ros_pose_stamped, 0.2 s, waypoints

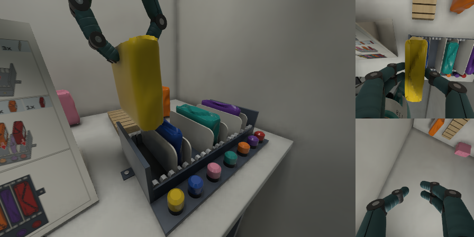R 541 -133 644, 73 46 -50, -66 65 -37, 23, tips 0 -21 145, 12 19 146, -12 20 147. L 407 46 224, 0 0 -100, 53 -85 0, 33, tips 0 25 144, 12 -25 146, -12 -24 146. Base. Head -5 24. Camera 197 -8 205, 91 -8 -41, -9 -100 0
right_pose: {position: {x: 0.5408, y: -0.1329, z: 0.6441}, orientation: {x: -0.416, y: 0.761, z: 0.029, w: 0.497}}
right_gripper: {position: 0.0229}
right_thumb: {thumb_x: 0.0000, thumb_y: -0.0206, thumb_z: 0.1451}
right_index: {index_x: 0.0115, index_y: 0.0193, index_z: 0.1461}
right_middle: {middle_x: -0.0115, middle_y: 0.0195, middle_z: 0.1467}
left_pose: {position: {x: 0.4071, y: 0.0464, z: 0.2241}, orientation: {x: -0.962, y: -0.274, z: 0.000, w: 0.002}}
left_gripper: {position: 0.0329}
left_thumb: {thumb_x: 0.0000, thumb_y: 0.0255, thumb_z: 0.1444}
left_index: {index_x: 0.0115, index_y: -0.0246, index_z: 0.1463}
left_middle: {middle_x: -0.0115, middle_y: -0.0245, middle_z: 0.1463}
base: {forward: 0.0000, left: 0.0000, turn_left: 0.000}
head: {pan: -0.087, tilt: 0.420}

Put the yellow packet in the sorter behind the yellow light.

right_pose: {position: {x: 0.5412, y: -0.1328, z: 0.6443}, orientation: {x: -0.416, y: 0.763, z: 0.029, w: 0.494}}
right_thumb: {thumb_x: 0.0000, thumb_y: -0.0208, thumb_z: 0.1452}
right_index: {index_x: 0.0115, index_y: 0.0188, index_z: 0.1462}
right_middle: {middle_x: -0.0115, middle_y: 0.0193, middle_z: 0.1468}
left_pose: {position: {x: 0.4036, y: 0.0442, z: 0.2143}, orientation: {x: -0.961, y: -0.275, z: 0.000, w: 0.000}}
left_gripper: {position: 0.0179}
left_thumb: {thumb_x: 0.0000, thumb_y: 0.0008, thumb_z: 0.1345}
left_index: {index_x: 0.0115, index_y: -0.0048, index_z: 0.1400}
left_middle: {middle_x: -0.0115, middle_y: -0.0047, middle_z: 0.1400}
base: {forward: -0.0001, left: -0.0001, turn_left: -0.001}
